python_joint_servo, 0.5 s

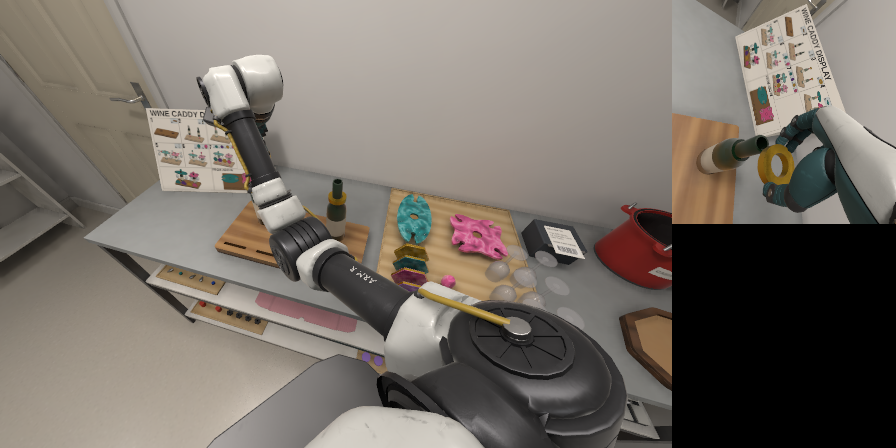R joints 63 -5 79 -6 -102 -14, 651 -206 288, 3 -17 -99, 98 19 -1, 44, tips 16 15 125, 24 74 125, 6 75 125, -10 43 56, -22 42 51. Torso joints 323. Base. Head -35 45. Camera 85 -50 622, 54 -40 -74, -57 -82 3
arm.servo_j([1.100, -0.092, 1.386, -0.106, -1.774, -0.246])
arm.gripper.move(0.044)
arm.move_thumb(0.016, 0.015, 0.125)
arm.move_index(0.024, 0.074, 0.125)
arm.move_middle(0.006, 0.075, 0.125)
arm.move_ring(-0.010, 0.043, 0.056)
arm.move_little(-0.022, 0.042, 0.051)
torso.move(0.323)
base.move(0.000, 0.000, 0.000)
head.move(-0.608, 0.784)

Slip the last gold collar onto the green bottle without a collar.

arm.servo_j([1.128, -0.135, 1.251, -0.150, -1.669, -0.196])
arm.gripper.move(0.030)
arm.move_thumb(0.016, 0.033, 0.122)
arm.move_index(0.023, 0.064, 0.123)
arm.move_middle(0.006, 0.064, 0.122)
arm.move_ring(-0.011, 0.043, 0.056)
